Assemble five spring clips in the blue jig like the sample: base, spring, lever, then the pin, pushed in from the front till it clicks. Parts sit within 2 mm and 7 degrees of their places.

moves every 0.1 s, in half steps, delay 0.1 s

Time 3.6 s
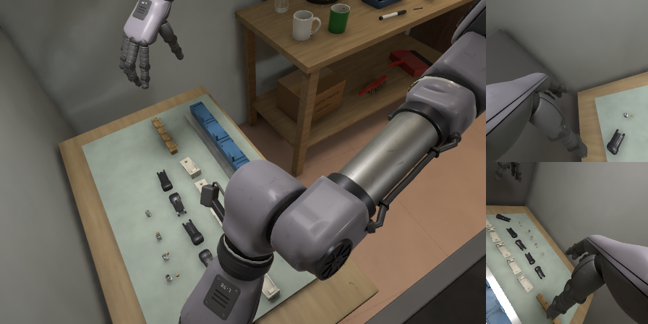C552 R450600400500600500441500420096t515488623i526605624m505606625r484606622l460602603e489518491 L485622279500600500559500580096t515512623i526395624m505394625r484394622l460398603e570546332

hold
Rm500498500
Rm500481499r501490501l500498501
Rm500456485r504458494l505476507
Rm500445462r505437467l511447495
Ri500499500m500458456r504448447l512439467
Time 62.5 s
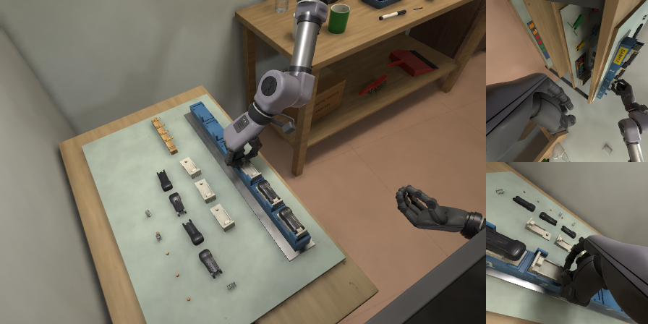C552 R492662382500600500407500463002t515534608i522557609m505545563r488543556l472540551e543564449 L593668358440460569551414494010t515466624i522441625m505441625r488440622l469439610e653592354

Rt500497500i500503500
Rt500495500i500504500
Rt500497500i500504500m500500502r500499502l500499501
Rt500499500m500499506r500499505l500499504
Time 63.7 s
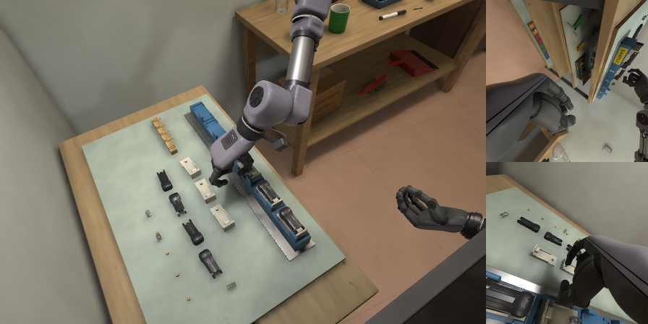C552 R485657361500600500408500461017t515524608i523569610m505544574r489540565l473538559e539571440 L593668358440460569551414494010t515466624i522441625m505441625r488440622l469439610e653592354

R460506386500498500500
R461506390500496500500
R461508390500496500500
R462518393500496500500
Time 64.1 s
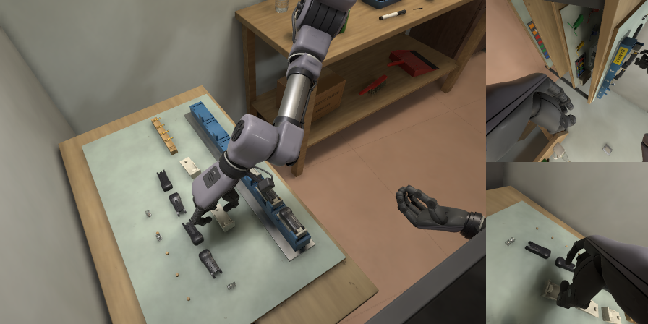C552 R477658338501600500409500459018t515523608i523569610m505544574r489540566l473538559e538584419 L593668358440460569551414494010t515466624i522441625m505441625r488440622l469439610e653592354

R466530403
R479542441
R493546476
R499534499
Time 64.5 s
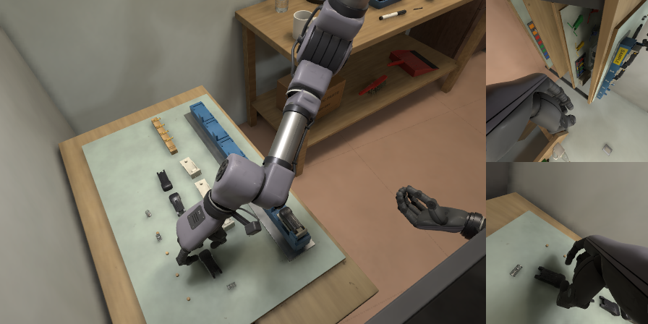C552 R471667320501600500410501457018t515523608i523569610m505544574r489540566l473538559e537590394 L593668358440460569551414494010t515466624i522441625m505441625r488440622l469439610e653592354

hold
hold
hold
R507514493
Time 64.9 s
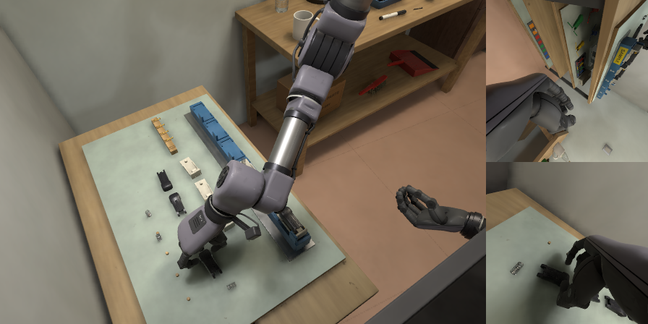C552 R471668320501600500410500457018t515523608i523569610m505544574r489540566l473538559e537590393 L593668358440460569551414494010t515466624i522441625m505441625r488440622l469439610e653592354

R513528487
R513534487
R506532494
R501520499
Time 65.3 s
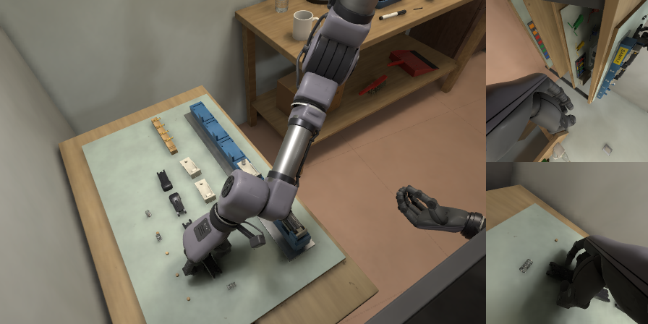C552 R473674318501600500410501457018t515523608i523569610m505544574r489540566l473538559e539591389 L593668358440460569551414494010t515466624i522441625m505441625r488440622l469439610e653592354

hold
R500500500499498501500
hold
hold
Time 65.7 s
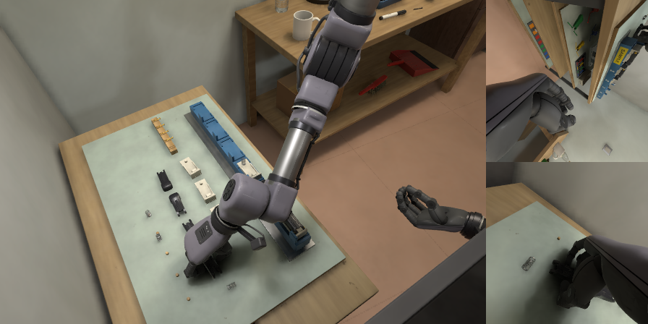C552 R473675318500600499410500457018t515523608i523569610m505544574r489540566l473538559e539591387 L593668358440460569551414494010t515466624i522441625m505441625r488440622l469439610e653592354

Rt501501500i500498500
Rt501505500i500495500
Rt500505500
Ri500495500
Ri500495500
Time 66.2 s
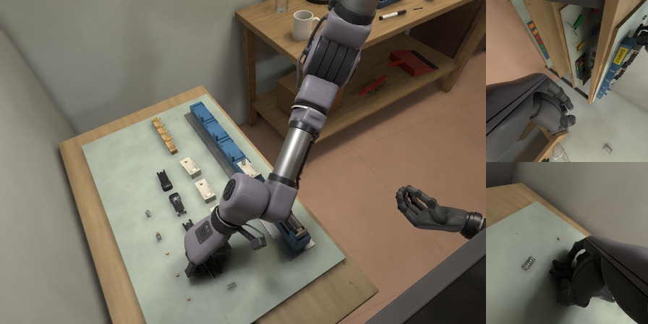C552 R473675318500600499410500457013t516527608i523565610m505544574r489540566l473538559e539591387 L593668358440460569551414494010t515466624i522441625m505441625r488440622l469439610e653592354

Rt500497500i500499500
Rt501500499i500498498m500500499r500500499l500500499
Rt501505498i500495497m500500497r500500497l500500497
R500496500t501507498i500493497
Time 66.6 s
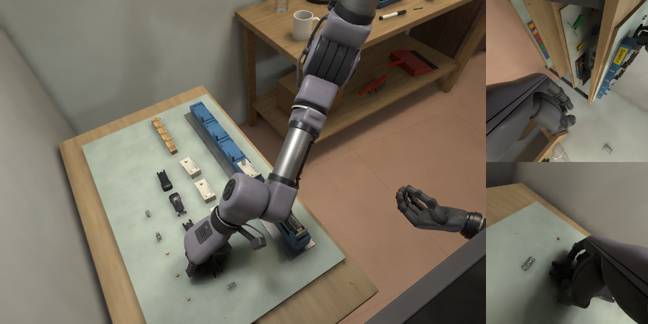C552 R473675318500600499410500457012t515526608i522563609m505544574r489540566l473538559e539591387 L593668358440460569551414494010t515466624i522441625m505441625r488440622l469439610e653592354

R500470500m500500497r500500497
R499442504t501508498i500492497m500500497r500500497l500500498
R507422524500502500500m500500497l500500498
R519414546i499491497m500500497r500500497l500500498
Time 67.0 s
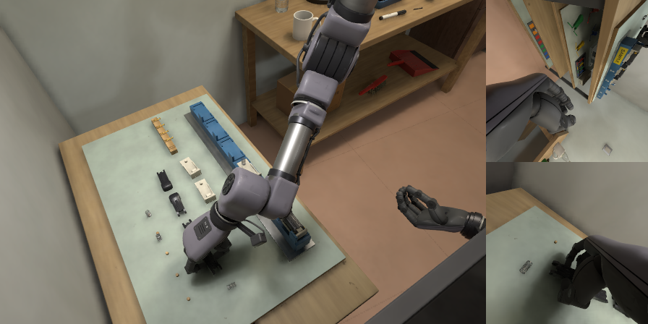C552 R473669319500600499410499457010t515528608i522562609m505544570r489540562l473538556e539591391 L593668358440460569551414494010t515466624i522441625m505441625r488440622l469439610e653592354

R531440577501504501500i499491496m500500497l500501498
R540476600501504501500m500500497r500501497l500501498
R546496611501504501500
R546502614500504500500t501508497m500500497r500501498l500501498
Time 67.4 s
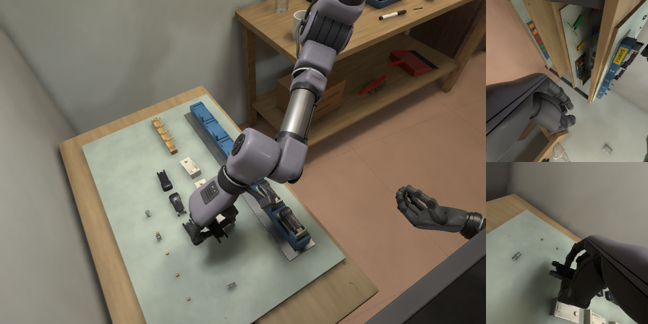C552 R480656336499600500409499459010t515528608i522561610m505544566r488541558l473539553e541585418 L593668358440460569551414494010t515466624i522441625m505441625r488440622l469439610e653592354

R546502614499506501500
R544502612m500501498r500501498
R544502610500504500500
R541502607501504501500
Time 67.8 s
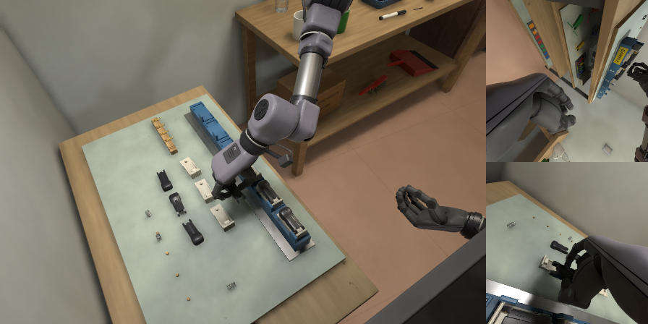C552 R489657360497600499407497462010t515528608i522561610m505544563r488542556l472540552e545573440 L593668358440460569551414494010t515466624i522441625m505441625r488440622l469439610e653592354

R532504584501504501500
R525506560
R513504529500502500500
hold
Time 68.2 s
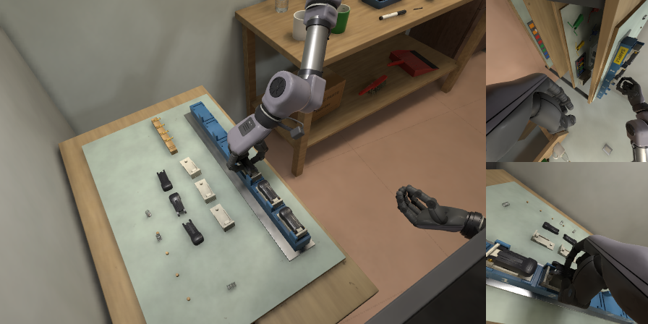C552 R495657376497600500407497464010t515528608i522561610m505545563r488542556l472540552e547566448 L593668358440460569551414494010t515466624i522441625m505441625r488440622l469439610e653592354

hold
hold
R497512497499500496500
R497522494497500494500
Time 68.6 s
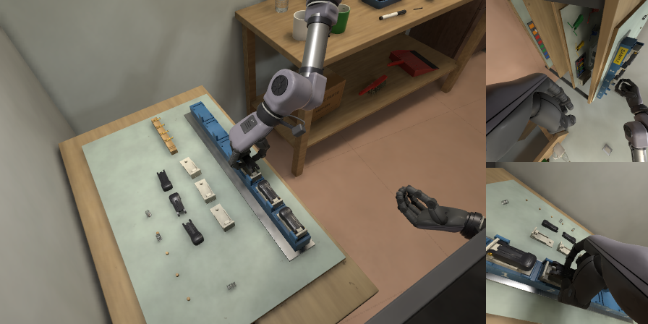C552 R495658377497600500406497465010t515528608i522561610m505545563r488542556l472540552e548566448 L593668358440460569551414494010t515466624i522441625m505441625r488440622l469439610e653592354

R499524496
R500520497
R500510500
hold
